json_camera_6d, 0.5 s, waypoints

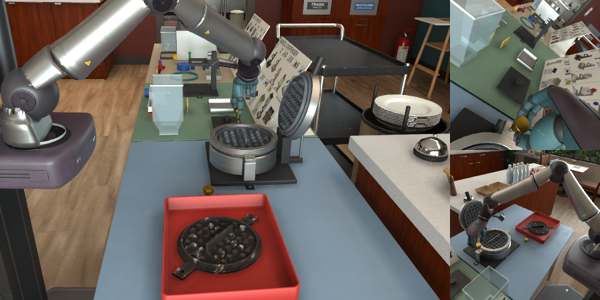R 44 -129 1301, -2 90 44, -7 -44 89, 19, tips 15 29 124, 25 64 126, 6 62 125, -10 43 56, -22 42 51. Base. Camera 581, 2 -90 -44
{"arm": {"position": [0.044, -0.129, 1.301], "rotation": [-0.997, 0.012, -0.077, -0.075, -0.441, 0.894], "gripper": 0.019, "thumb": [0.015, 0.029, 0.124], "index": [0.025, 0.064, 0.126], "middle": [0.006, 0.062, 0.125], "ring": [-0.010, 0.043, 0.056], "little": [-0.022, 0.042, 0.051]}, "base": [0.000, 0.000, 0.000]}

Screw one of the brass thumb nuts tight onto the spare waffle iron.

{"arm": {"position": [0.045, -0.122, 1.306], "rotation": [-0.997, 0.012, -0.076, -0.074, -0.442, 0.894], "gripper": 0.005, "thumb": [0.019, 0.050, 0.117], "index": [0.022, 0.050, 0.121], "middle": [0.006, 0.054, 0.122], "ring": [-0.011, 0.043, 0.055], "little": [-0.021, 0.041, 0.052]}, "base": [0.000, 0.000, 0.000]}
